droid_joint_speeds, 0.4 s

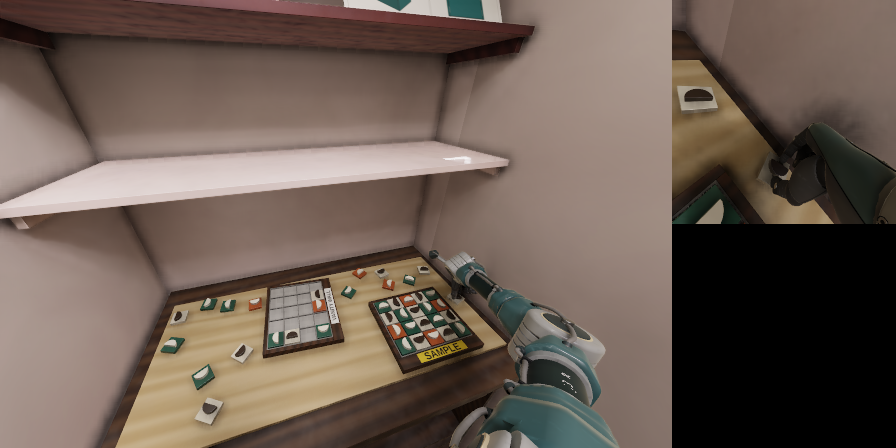R joints 4 69 -5 50 39 -58 71, 340 -791 41, 1 0 -100, -4 -100 0, 12, tips 15 27 124, 15 64 125, 7 43 74, -10 40 66, -21 39 60. Torso joints 764. Base. Camera 124 -62 691, 70 -52 -49, -60 -80 0

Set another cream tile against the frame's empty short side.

[0.04, -0.02, -0.02, -0.03, -0.01, 0.01, -0.02, 0.97, 0.000, 0.008, 0.000, 0.001, -0.010, 0.001, 0.000, 0.000, 0.000, 0.000, 0.000, 0.000, 0.000, 0.000, 0.000, 0.000, 0.000, 0.000, 0.000]
